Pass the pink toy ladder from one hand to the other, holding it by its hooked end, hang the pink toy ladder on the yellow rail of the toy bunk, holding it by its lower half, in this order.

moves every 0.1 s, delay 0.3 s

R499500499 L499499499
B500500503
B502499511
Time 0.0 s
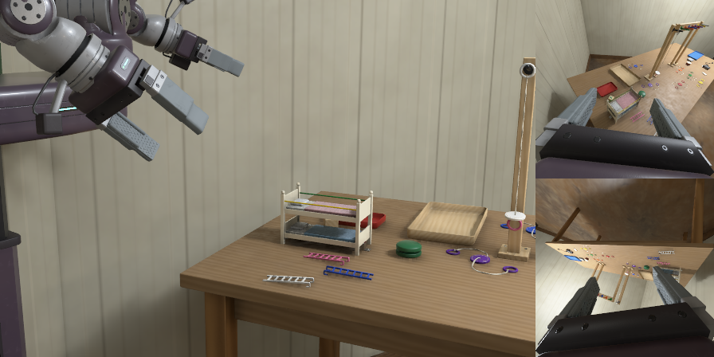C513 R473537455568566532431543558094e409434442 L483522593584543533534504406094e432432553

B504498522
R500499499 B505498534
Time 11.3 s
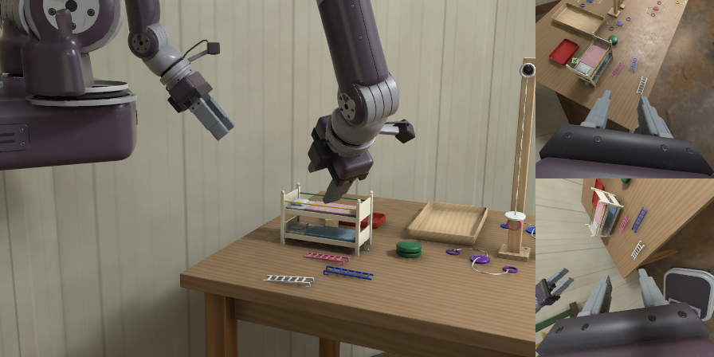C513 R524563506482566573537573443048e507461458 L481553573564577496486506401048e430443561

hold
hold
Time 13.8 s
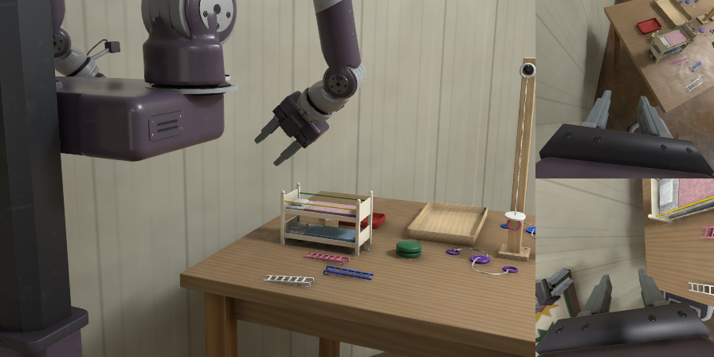C513 R500563576441566546564573478048e517461527 L426553603553577536550505414048e393443561

hold
hold
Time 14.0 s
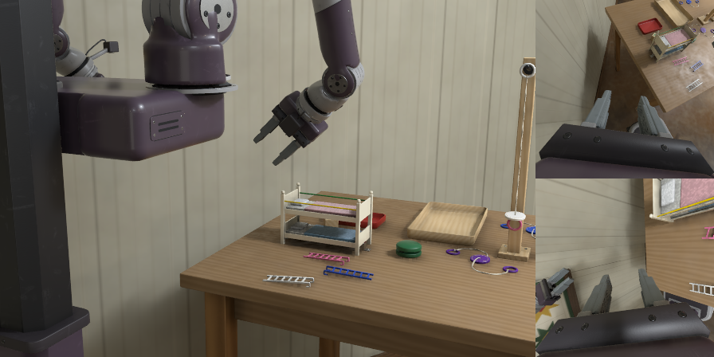C513 R500563576441566546564573478048e517461528 L425553602553577536550505414048e393443561

R508502498503496497500
R517506496505491494500
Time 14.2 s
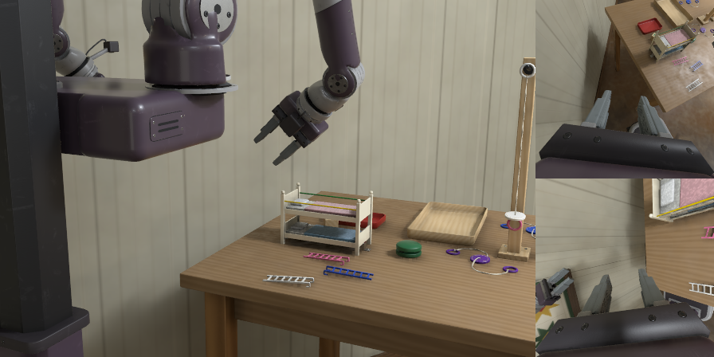C513 R500563576441566547564573478048e517461528 L426553602553577536550505414048e393443561

R523509495507488493500
R526510496508487492500
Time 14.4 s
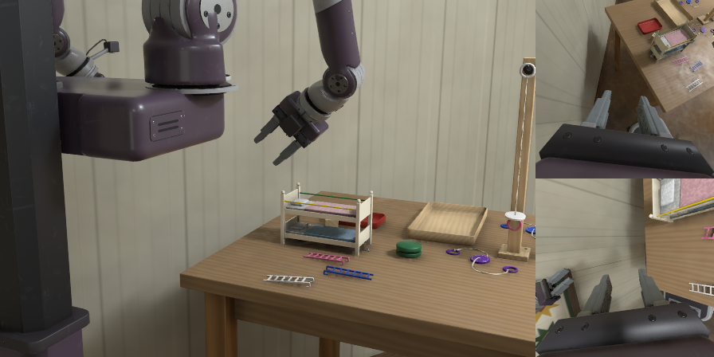C513 R501563576441566546565573479048e517461528 L426553602553577536550505414048e393443561

R526511496508487491500
R525512496508487491500
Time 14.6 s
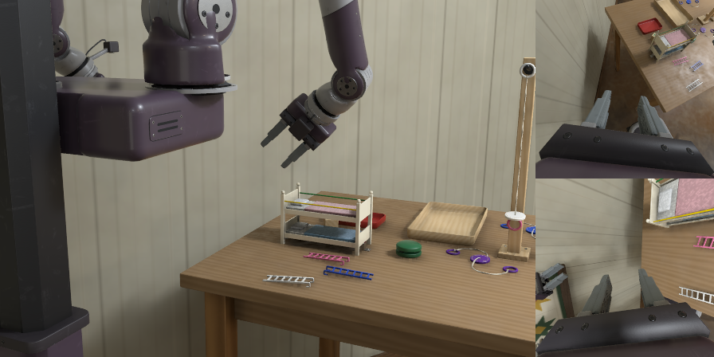C513 R505565575440567545570571488048e519463527 L426553602553577536550505414048e393443561

R524513496509487491500
R524515496509486490500
